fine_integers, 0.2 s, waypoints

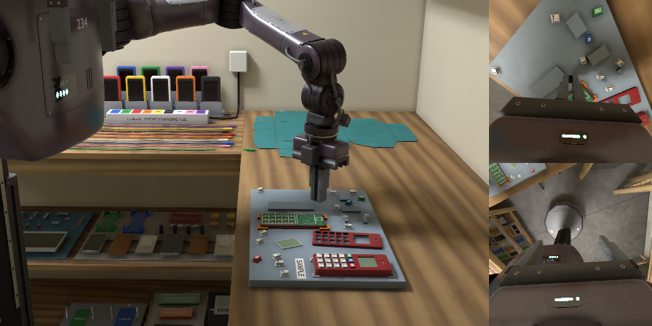R 230 -105 401, 0 0 -100, 0 -100 0, 110. L 497 313 52, 0 0 -100, 89 -46 0, 7. Base. Camera 697 -893 530, -27 91 -32, 96 29 0
22989,-10516,40118,31389,-3,-36,11000,49735,31322,5181,-26850,-16288,-6,697,0,0,0

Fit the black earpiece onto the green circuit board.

22964,-10513,40101,31385,8,-30,11000,50608,27749,5191,-22687,-21711,17,456,-7,-22,4
